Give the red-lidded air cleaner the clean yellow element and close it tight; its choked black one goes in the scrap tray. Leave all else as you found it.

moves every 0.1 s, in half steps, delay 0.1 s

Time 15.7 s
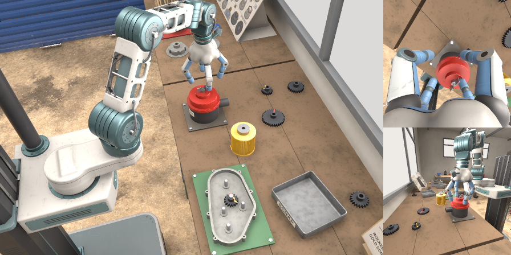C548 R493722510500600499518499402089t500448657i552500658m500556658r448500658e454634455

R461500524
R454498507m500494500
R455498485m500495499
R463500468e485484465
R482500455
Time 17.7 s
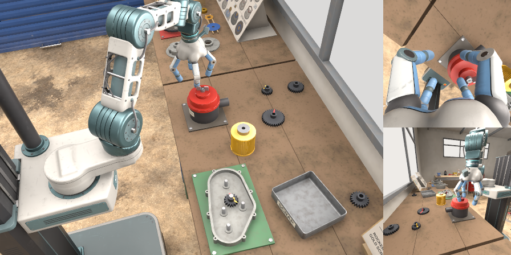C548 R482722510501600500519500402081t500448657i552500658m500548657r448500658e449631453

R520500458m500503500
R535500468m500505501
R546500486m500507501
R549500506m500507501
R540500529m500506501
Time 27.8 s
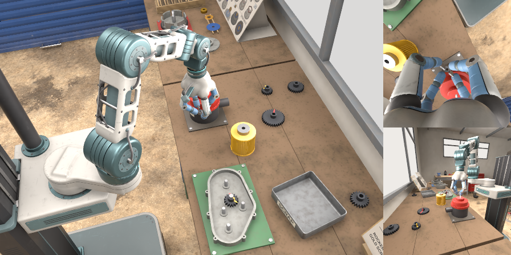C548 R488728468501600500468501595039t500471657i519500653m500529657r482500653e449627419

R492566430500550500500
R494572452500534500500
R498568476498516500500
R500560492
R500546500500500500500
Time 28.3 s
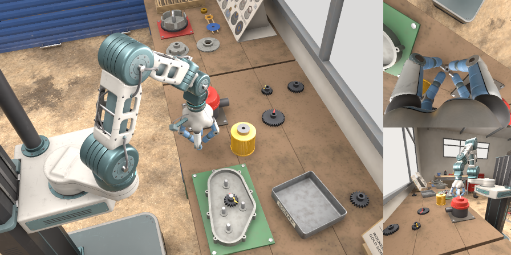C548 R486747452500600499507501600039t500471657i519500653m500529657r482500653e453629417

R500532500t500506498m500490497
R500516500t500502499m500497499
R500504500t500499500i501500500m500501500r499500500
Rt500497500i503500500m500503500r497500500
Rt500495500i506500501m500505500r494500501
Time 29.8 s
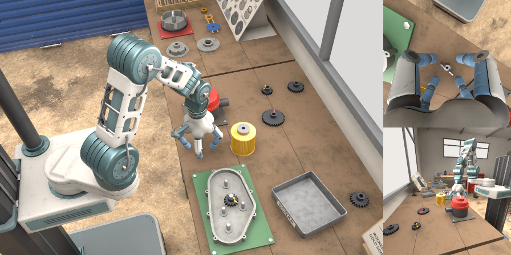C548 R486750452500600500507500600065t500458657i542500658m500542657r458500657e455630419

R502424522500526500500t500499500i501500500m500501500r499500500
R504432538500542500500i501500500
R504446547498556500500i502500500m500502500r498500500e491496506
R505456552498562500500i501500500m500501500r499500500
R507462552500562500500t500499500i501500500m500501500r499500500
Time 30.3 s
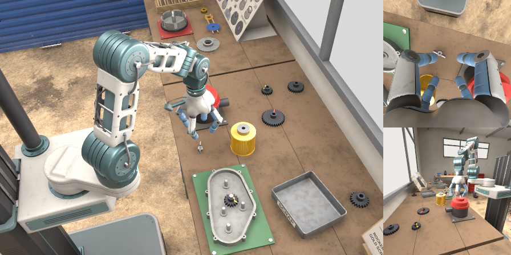C548 R487732461500600499546500589068t500457657i544500658m500543657r456500657e449626416

R506464554500560500500
R506464554500560500500t500499500i501500500m500501500r499500500
R505462552500560500500
R505462552500562500500t500499500i502500500m500502500r498500500
R505464552500562500500i501500500m500501500r499500500
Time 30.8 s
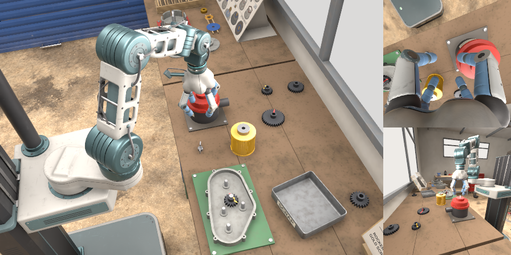C548 R488722476500600499586500551070t500456657i544500658m500544657r456500657e449626424

R505464552500560500500t500499500i501500500m500501500r499500500
R507464550502560500500i501500500m500501500r499500500
R507464550502562500500t500499500
R505472552500562500500m500501500r499500500
R505486550500558500500
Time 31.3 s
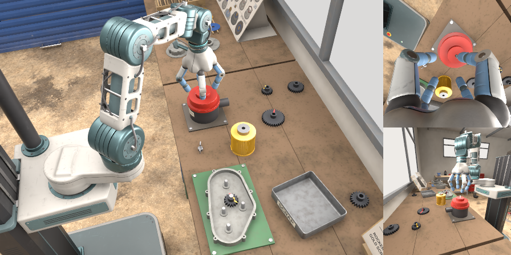C548 R490713489500600500600500497073t500454657i546500658m500546657r454500657e450627433

R503520536500542498500
R503548520500524498500
R501560506
R500554502i499500500m500499500r501500500
R500540500502500500500t500503500i493500499m500494499r506500499
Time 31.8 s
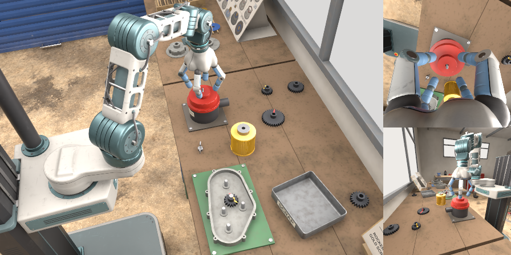C548 R490722495500600499597500476073t500454657i546500658m500546657r454500657e452630440

R498528499t500504500i495500500m500495500r505500500
Rt500511500i488500500m500488500r511500500
R500504500t500511500m500490500r510500500
Rt500504500i495500500m500496500r504500500
Rt500504500i497500500r504500500
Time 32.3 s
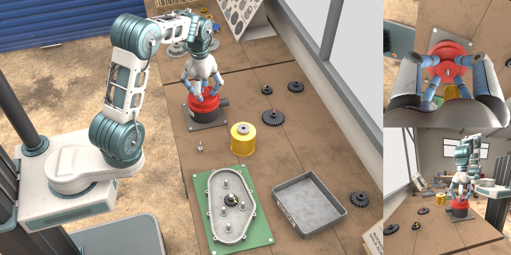C548 R490727495500600500597500476050t500466657i534500658m500535657r465500657e454631441

Rt500504498i491500497m500492497r508500497
Rt500510496i483500493m500483494r516500494
Rt500514495i476500490m500477491r522500491
Rt500513495
Ri478500491
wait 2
R500476500
R500452500
R500424500
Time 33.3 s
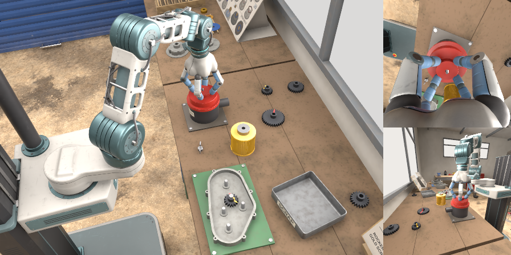C548 R490722495500600500597500476047t500467656i533500657m500533657r467500657e453630440

R500406500
R500396502e487490483
R498398507
R488426532
R477466562
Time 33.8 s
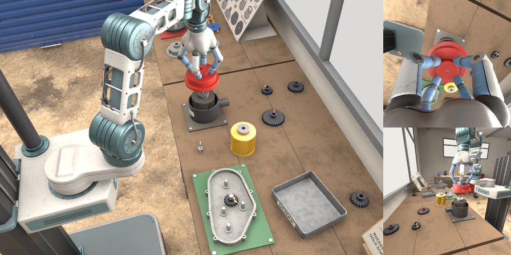C548 R489698497500600500597500476047t500467656i533500657m500533657r467500657e449627437

R468518578
R468554578
R468570576
R468572576
R468574576
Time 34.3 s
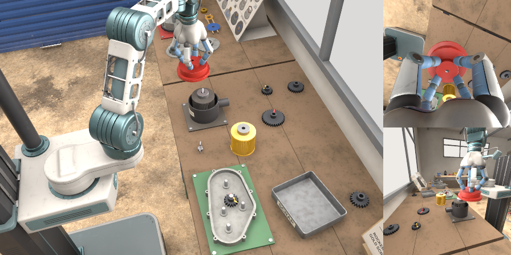C548 R481710517500600499597500476047t500467656i533500657m500533657r467500657e449633455

R469574574
R474576567
R479576555
R488576532
R494574516
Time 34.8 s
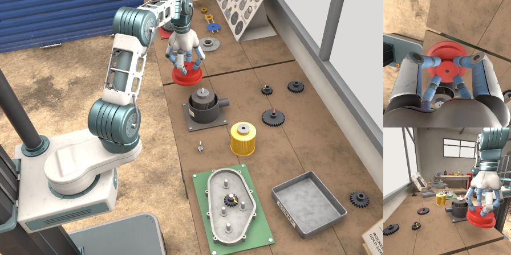C548 R475728532500600499597500476047t500467656i533500657m500533657r467500657e448641468

R499568504
R500558500e510526508
R500544498
R501530498t500509497i483500494m500484494r516500494
R500514500t500503499i494500498m500494498r506500498
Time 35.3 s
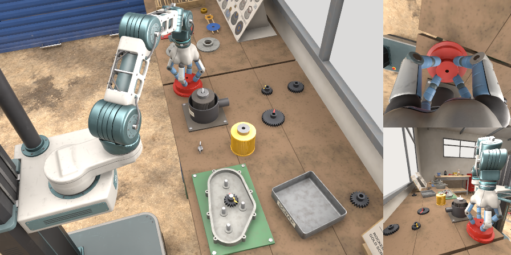C548 R475744533500600499597500476047t500467656i533500657m500533657r467500657e450648473

Rt500499500i501500500m500501500r499500500
Rt500497500i503500500m500503500r497500500
Rt500495500i505500500m500505500r495500500
Rt500489500i512500500m500511500r489500500
Rt500491501i513500500m500509500r491500500
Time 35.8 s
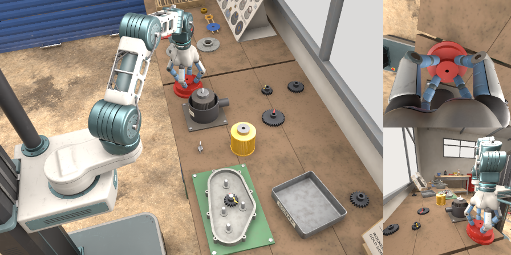C548 R475745533500600500597500476060t500461656i538500657m500539657r461500657e450648473

Ri513500500
Ri509500500
Ri502500501m500501501
Ri497500501r500500501
Rt500499500i495500500
Rt500499501
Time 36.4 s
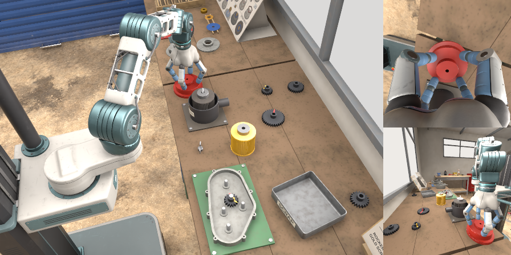C548 R475745533500600500597500476072t500455657i549500658m500546658r455500657e450648473

Rt500499500
Ri497500500
R500494500
R500476500
R502454493501502498500t500498500i502500500m500502500r498500500
R509438477507510494500
R513436462510516489500t500496500i505500500m500504500r495500500
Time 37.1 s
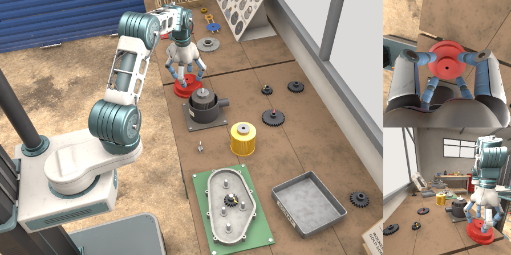C548 R475740533501600500597499475074t500454657i545500657m500546658r455500658e450646471

R518446450513520486500
R517456446517522485500t500495500i506500500m500505500r494500500
R519460444517524485500
R521458443517524485500t500495500i506500500m500506500r494500500
R519460444519524487500
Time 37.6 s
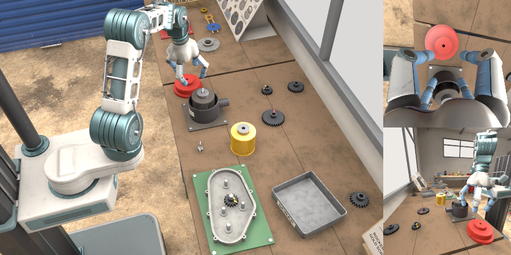C548 R480725519515598513589492455086t500447657i552500657m500552658r448500658e445630448

R519460444519524487500t500495500i506500500m500506500r494500500
R519460444520522489500i504500500r496500500
R519460446520522489500t500494500i506500500m500506500r495500500
R521462443520522489500i504500500
R519462444522522490500t500495500i506500500m500506500r494500500
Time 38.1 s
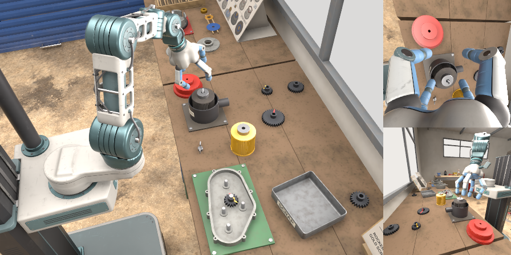C548 R485714505530592527577493436100t500440657i560500657m500559658r441500658e440623426

R519462446522520490500i504500500
R517474452519518493500
R511502470511510495500t500499500
R505520488506504499500
R500518500
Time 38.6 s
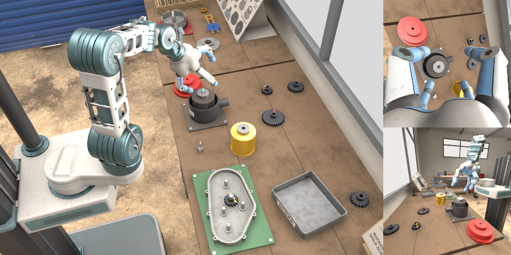C548 R490709494541584536567500425109t500436657i564500657m500564658r436500658e437621414

hold
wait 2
Rt500499500i502500500m500501500r498500500
Rt500493502i514500500m500507501r489500500
Rt500482502i531500497m500517502r463500495
Rt500476500i548500487m500525500r452500488
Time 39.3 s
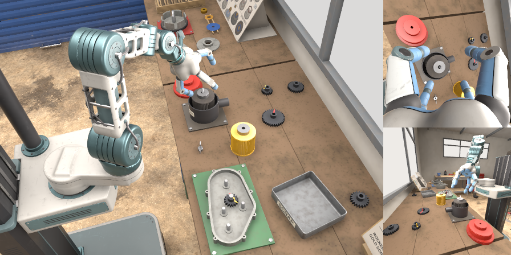C548 R490711494540584536566500425117t500431659i571500658m500568658r430500658e437621414

Rt500479498i545500482m500522498r456500483
Ri531500483m500514498r473500484
Rr487500490
Rr493500494
Ri503500498
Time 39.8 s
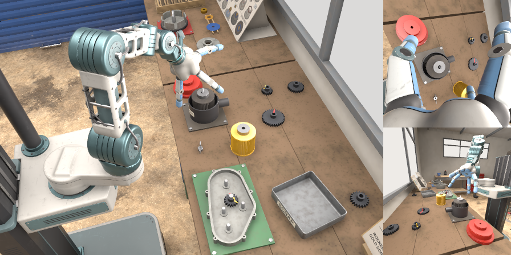C548 R490711494540584536566500425160t500407657i622500639m500593657r378500640e437621414

R500502500t500502501m500498501
R500510500t500509503i498500502m500488504r501500501
R500516500t500505500i499500500m500495500r500500499
R500520500t500503499i500500499
R500520498t500508499i501500499m500494498r499500499
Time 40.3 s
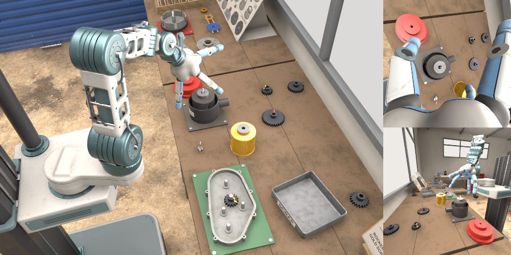C548 R490713494540584536566500425154t500413659i623500639m500586659r377500639e437621416

R500520498t500501500m500499500
R500518500t500507501i499500501m500489502r501500501
R500518500t500503499i501500500m500495499r500500501
R500518500t500510499m500492498
R500520500t500509499m500493498
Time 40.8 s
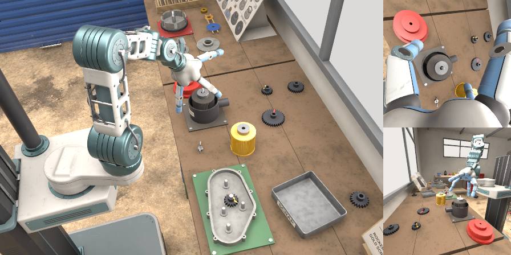C548 R490718494540584536566500425138t500421658i624500638m500578659r376500638e438622418

R500522500t500511500m500490499
R500526500t500503500i499500501m500496500
R500532500t500508500i497500503m500487501r502500502
R500544500t500505500i499500500m500494500r500500499
R500548498t500505500
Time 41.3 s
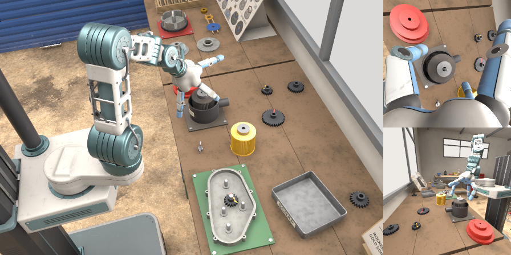C548 R490724494540584536566500425118t500432658i624500638m500569658r376500639e440623422

R500540498t500502500m500498500r499500499
R500528500t500509500i499500501m500488500r501500501
Rt500503500i500500499m500495500r500500499
Rt500500499i501500499m500500499r500500499
Rt500497500m500504500r499500499
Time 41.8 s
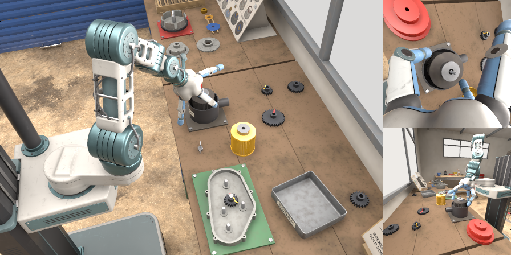C548 R490733494540584536566500425098t500441657i623500639m500557658r377500639e442625428

R500500498t500511500m500489500
Rm500488500
Rt500512500m500488500
Rt500504499i499500501m500494499r501500501
Rt500511498i495500504m500483496r506500505
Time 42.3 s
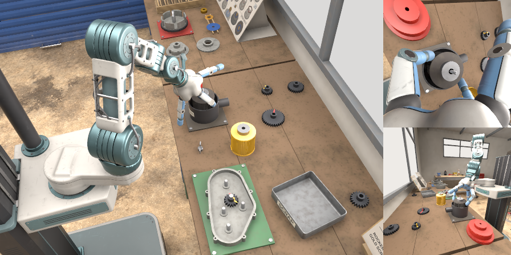C548 R490733494540584536566500425081t500450657i625500638m500550658r376500638e442625428

Rt500518495i493500506m500471491r507500506
Rt500521495i493500506m500468490r507500506
Rt500521494i493500505m500468490r507500505
Rt500520495i493500505m500469491r507500505
Rt500519495i493500505m500470491r507500505
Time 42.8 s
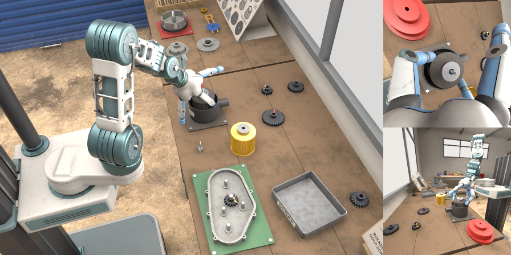C548 R490733494540584536566500425076t500453657i617500644m500547657r384500644e442625428

Rt500518496i493500505m500471492r507500505
R500490500i493500505m500472492r507500505
R500470500t500517496i493500504r507500504
R500444500i493500504m500473492r507500504
R500416500
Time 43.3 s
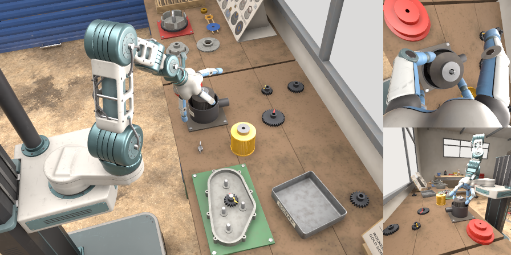C548 R490729494540584536566500425076t500453657i605500652m500548657r395500652e441623424

R500398500i495500503r505500503
R500390500
R502388501
R504388499
R509396487498502500500
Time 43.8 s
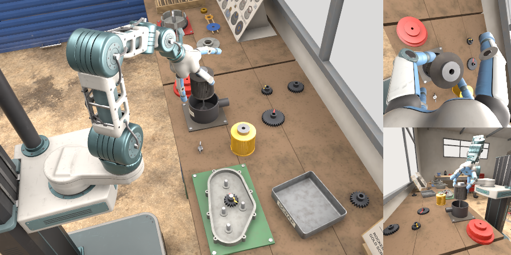C548 R490702494540584536567500425076t500453657i599500655m500548657r401500656e435620409

R526412463500506500500
R542440438500508500500
R555478418500510500500
R560506410500510500500e495500458
R562520410500510500500e499500463
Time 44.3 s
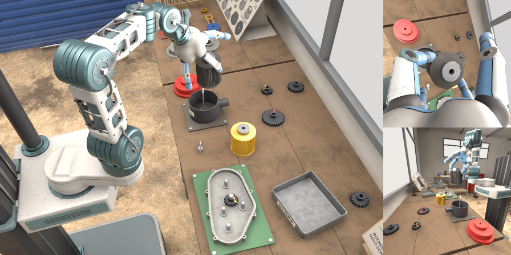C548 R498687482542584534563500422076t500453657i599500656m500548657r401500656e432620401

R561522408500510500500
R559522409500510498500
R559522409500510498500
R559522409500510500500
R561522408500510500500
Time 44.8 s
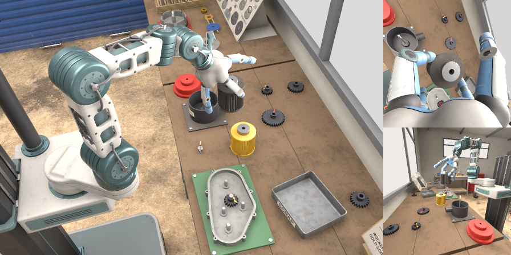C548 R514693458545584530555499417076t500453657i599500656m500548657r401500656e431620393

R561522408500510500500
R559520409500512500500
R559520409500512500500
R560522410500510500500
R559524409500510500500
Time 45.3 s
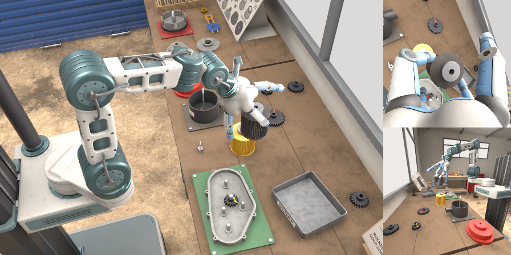C548 R532699432548584525546500411076t500453657i599500656m500548657r401500656e438621389

R561522408500510498500
R560520410500510498500
R559522409500510498500
R559522409500510500500e546522470
R558520411500510500500
